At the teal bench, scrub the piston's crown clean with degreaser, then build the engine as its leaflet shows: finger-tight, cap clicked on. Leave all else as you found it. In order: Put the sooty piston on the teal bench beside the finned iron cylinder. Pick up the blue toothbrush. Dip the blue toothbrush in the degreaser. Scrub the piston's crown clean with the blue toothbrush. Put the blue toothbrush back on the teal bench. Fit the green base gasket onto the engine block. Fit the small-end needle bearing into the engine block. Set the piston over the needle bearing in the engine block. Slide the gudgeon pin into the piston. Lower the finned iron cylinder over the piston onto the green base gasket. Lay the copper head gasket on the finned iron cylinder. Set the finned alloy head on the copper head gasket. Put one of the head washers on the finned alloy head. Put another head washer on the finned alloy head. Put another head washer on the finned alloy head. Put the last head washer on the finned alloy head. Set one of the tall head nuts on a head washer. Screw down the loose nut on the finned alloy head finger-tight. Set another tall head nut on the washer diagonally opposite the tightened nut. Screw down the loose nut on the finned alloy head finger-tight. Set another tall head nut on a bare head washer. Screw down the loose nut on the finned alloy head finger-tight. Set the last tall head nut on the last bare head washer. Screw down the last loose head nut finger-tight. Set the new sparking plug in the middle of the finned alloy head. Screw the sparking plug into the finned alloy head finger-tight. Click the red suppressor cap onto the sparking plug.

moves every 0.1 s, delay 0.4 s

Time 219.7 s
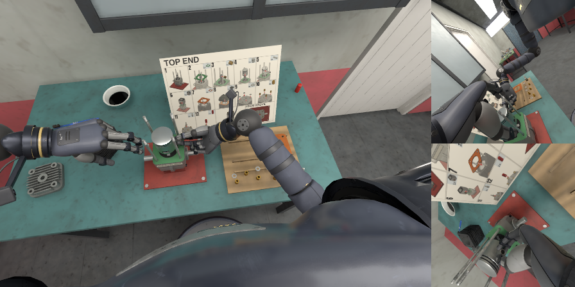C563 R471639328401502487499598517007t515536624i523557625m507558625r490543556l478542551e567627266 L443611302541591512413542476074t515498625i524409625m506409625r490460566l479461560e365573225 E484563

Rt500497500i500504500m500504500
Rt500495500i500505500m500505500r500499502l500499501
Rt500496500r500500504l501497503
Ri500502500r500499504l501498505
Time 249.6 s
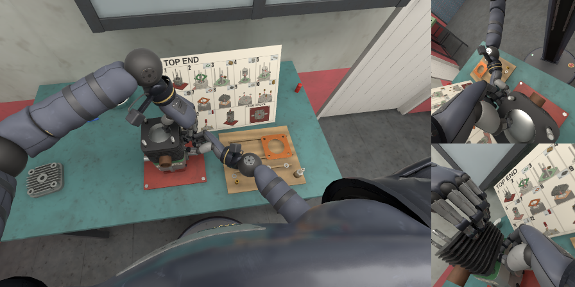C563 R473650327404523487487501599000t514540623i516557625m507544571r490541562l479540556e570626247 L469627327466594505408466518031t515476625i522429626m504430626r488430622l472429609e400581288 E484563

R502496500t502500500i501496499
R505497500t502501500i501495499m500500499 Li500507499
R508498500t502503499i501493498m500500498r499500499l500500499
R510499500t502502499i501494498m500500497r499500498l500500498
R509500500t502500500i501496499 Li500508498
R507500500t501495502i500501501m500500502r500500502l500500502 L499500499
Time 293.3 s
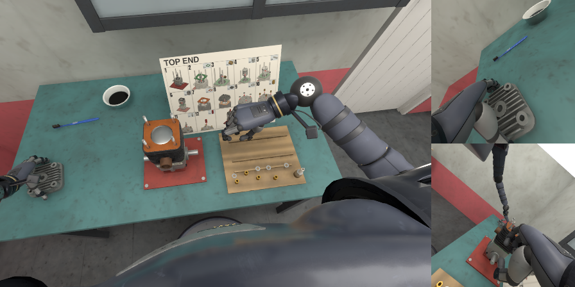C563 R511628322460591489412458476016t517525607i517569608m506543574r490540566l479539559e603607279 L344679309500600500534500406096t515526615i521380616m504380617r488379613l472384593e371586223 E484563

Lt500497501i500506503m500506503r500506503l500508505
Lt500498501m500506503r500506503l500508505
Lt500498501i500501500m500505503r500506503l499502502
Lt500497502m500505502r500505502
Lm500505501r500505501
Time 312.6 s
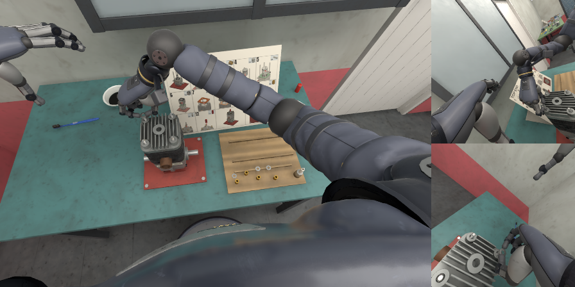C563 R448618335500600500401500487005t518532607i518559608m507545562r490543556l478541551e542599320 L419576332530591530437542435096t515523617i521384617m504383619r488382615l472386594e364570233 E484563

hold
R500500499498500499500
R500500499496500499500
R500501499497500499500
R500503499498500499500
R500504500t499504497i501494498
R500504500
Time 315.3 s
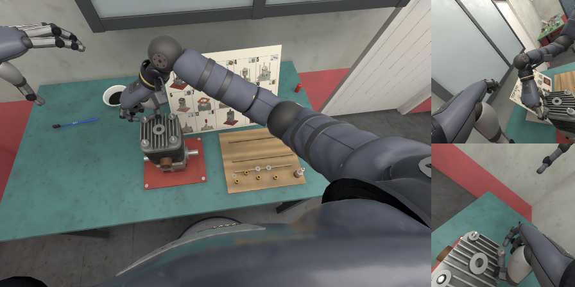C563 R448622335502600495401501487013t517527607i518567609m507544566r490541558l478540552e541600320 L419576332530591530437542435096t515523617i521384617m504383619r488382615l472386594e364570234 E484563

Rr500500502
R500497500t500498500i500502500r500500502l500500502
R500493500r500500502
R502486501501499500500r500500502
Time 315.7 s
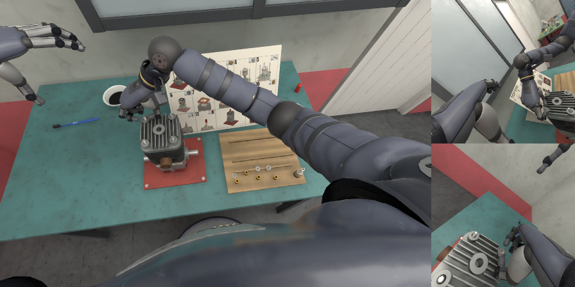C563 R448622335502600495401501487012t517528607i517567608m507544573r490540562l478539556e541600320 L419576332530591530437542435096t515523617i521384617m504383619r488382615l472386594e364570233 E484563

R506478503501497499500
R516476508503491497500
R530481515506483495500
R541486520509477493500
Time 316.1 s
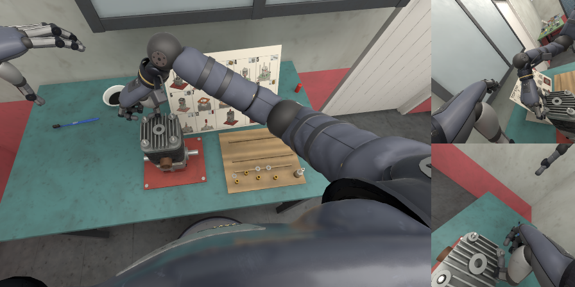C563 R448620335502600495401501487014t517526607i517568608m507543574r490540565l479539559e541599320 L419576332530591530437542435096t515523617i521384617m504383619r488382615l472386594e364570233 E484563

R547488523509474492500
R549494520509473492500
R548503515507472492500
R546515508505471492500
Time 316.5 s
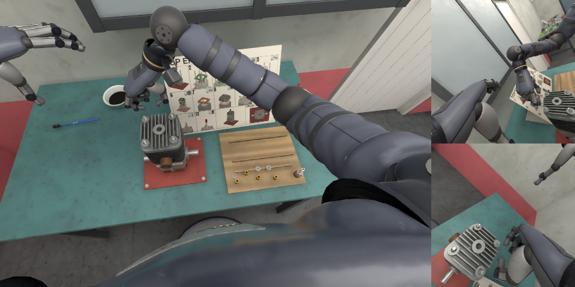C563 R457611340507600503405508470014t517526607i517568608m507543574r490540566l479539559e543594325 L419576332530591530437542435096t515523617i521384617m504383619r488382615l472386594e364570234 E484563

R545526501502471493500
R544535495500472494500e532499497
R543538493499472495500e532498496
R542539492499472495500
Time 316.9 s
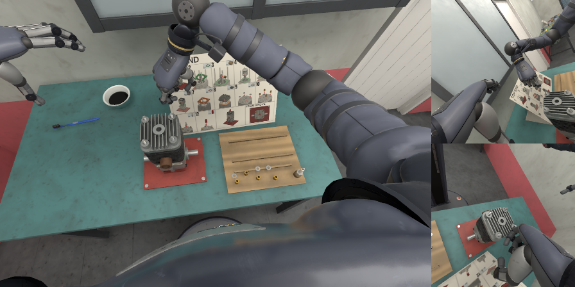C563 R478610348513597520426523437014t517526607i517568608m507543574r490540566l479539559e553586330 L419576332530591530437542435096t515523617i521384617m504383619r488382615l472386594e364570233 E484563

R542540491498472494500
R541539491498472494500
R541539489497472495500
R539538484495473497500
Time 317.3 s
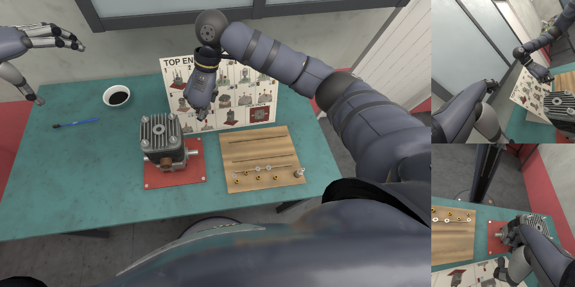C563 R496625346511596526461529413014t517526607i517568608m507543574r490540566l479539559e566586329 L419576332530591530437542435096t515523617i521384617m504383619r488382615l472386594e364570233 E484563

R536537479492475498500
R533536474490475498500
R531536470488476498500
R530535468486476498500
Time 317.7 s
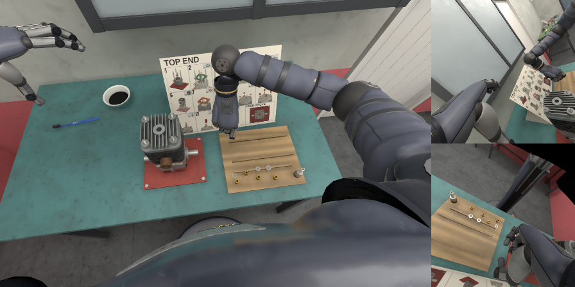C563 R514642342507596527502527404014t517526607i517568608m507543574r490540566l479539559e576589324 L419576332530591530437542435096t515523617i521384617m504383619r488382615l472386594e364570233 E484563

R530535468486476499500
R526533473488480499500e505500496
R518528481492486499500e500498501
R510519491496492499500
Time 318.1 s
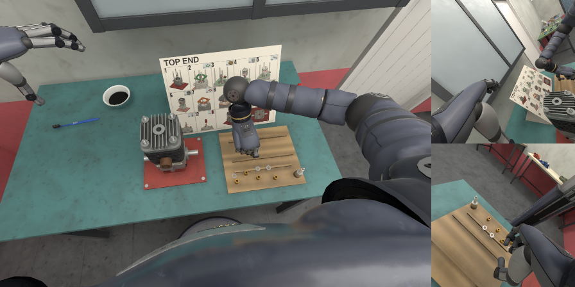C563 R528658329502599513537511408014t517526607i517568608m507543574r490540566l479539559e584592318 L419576332530591530437542435096t515523617i521384617m504383619r488382615l472386594e364570233 E484563

R503509496498497500500
hold
hold
hold
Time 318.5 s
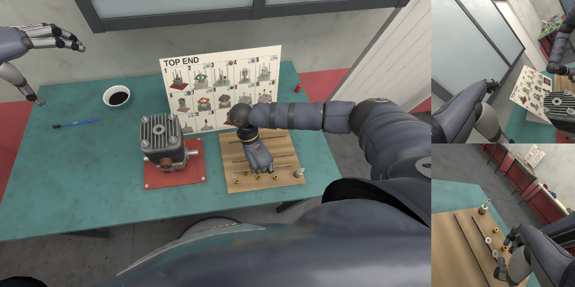C563 R537671319502600498560497420014t517526607i517568608m507543574r490540566l479539559e586593316 L419576332529591530437542435096t515523617i521384617m504383619r488382615l472386594e364570233 E484563

hold
R500506501
R500512502500500499500
R500517501
R500517500
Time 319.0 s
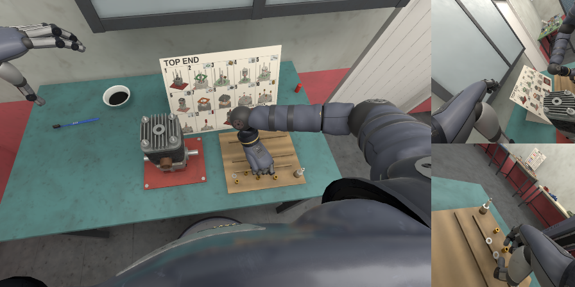C563 R538672318502600497561497421014t517526607i517568608m507543574r490540566l479539559e586594316 L419576332530591530437542435096t515523617i521384617m504383619r488382615l472386594e364570233 E484563

R500513500
R500508500
hold
hold
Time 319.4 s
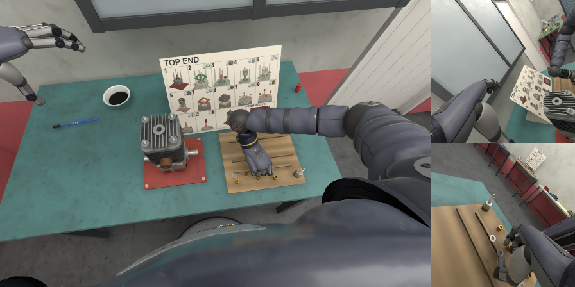C563 R538678319503600497561496421014t517526607i517568608m507543574r490540566l479539559e584595316 L419576332530591530437542435096t515523617i521384617m504383619r488382615l472386594e364570233 E484563

hold
Rt500505500i500495500
hold
Ri500495500
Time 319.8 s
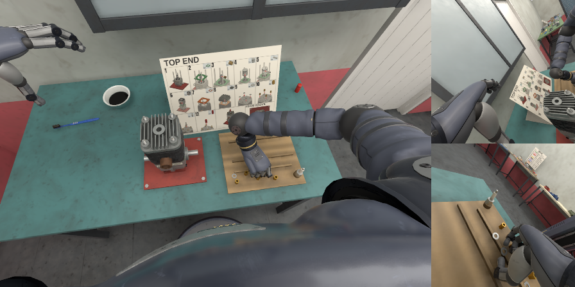C563 R538681319503600497561496421014t517526607i517568608m507543574r490540566l479539559e582597315 L419576332530591530437542435096t515523617i521384617m504383619r488382615l472386594e364570233 E484563

Ri501495500
Ri501495500
Rt501502500i501495500
Rt500503499i500499499
Rt500502500
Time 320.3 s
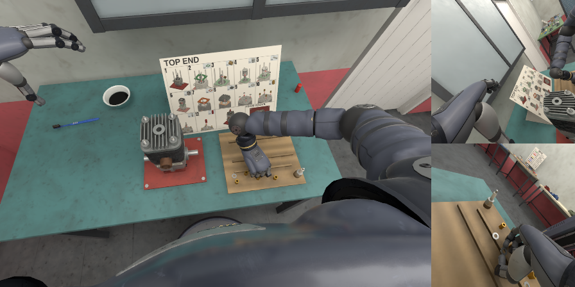C563 R538681319503600497561496421007t517531607i518563608m507543574r490540566l479539559e582597315 L419576332530591530437542435096t515523617i521384617m504383619r488382615l472386594e364570233 E484563

Rt500500499i500496498
Rt500501499i501495498m500500497r500500497l500501498
Rt500500499l501500497
Rm500500497r500500497l501500497
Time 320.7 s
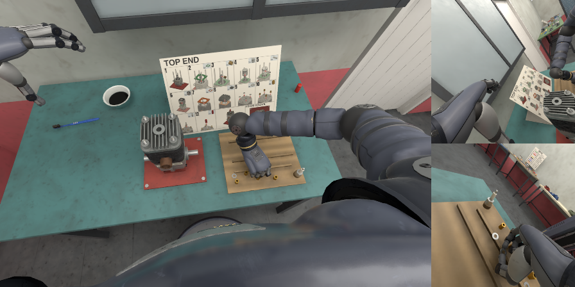C563 R538681319503600497561496421004t518533607i518561609m507543574r490540566l479539559e582597315 L419576332530591530437542435096t515523617i521384617m504383619r488382615l472386594e364570234 E484563

Rt500501499m500500497r500500497l500501498 L500500500
Rm500500497l500501498
Rt501502499i501495498m500500497r500500497l500501498
R500499501t501503499i501494497m500500497l500501498
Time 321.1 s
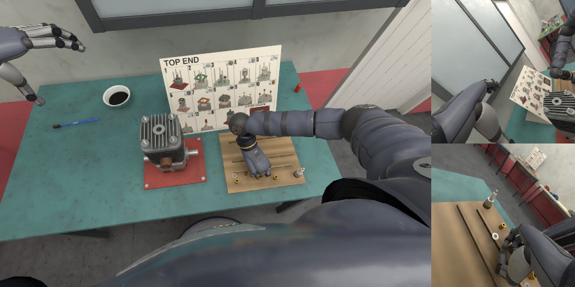C563 R538681319503600497561496421004t517533606i518560608m507543571r490540563l479539557e582597315 L419576332530591530437542435096t515523617i521384617m504383619r488382615l472386594e364570234 E484563

R500497501m500500497r500501497l500501498
R500493501m500500497l500501498
R499489501t500503499i501495498m500501498
R496484501500502500500t500502499r499501499
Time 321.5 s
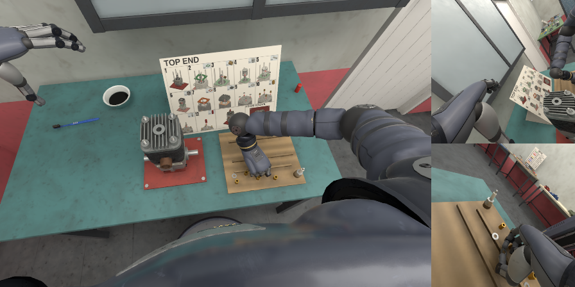C563 R538681319503600497561496421003t518533606i518560608m507543568r490540560l479540554e582597315 L419576332530591530437542435096t515523617i521384617m504383619r488382615l472386594e364570233 E484563

R489479503500506500500i500497499m500501501r499501500l500499501
R479475505500511500500m500500502r500500502
R469470508501516500500m500500503l501499502
R462465510501520500500
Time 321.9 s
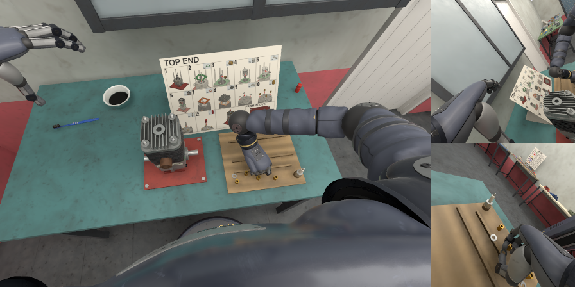C563 R537677319503600497561496421003t518533607i519559608m507544564r490541558l478542552e583596315 L419576332530591530437542435096t515523617i521384617m504383619r488382615l472386594e364570233 E484563

R460462510500522500500
R460461510500522501500e485489515
R462460510501522500500e486482518
R462458510501522500500t500503498i501496498e487484515
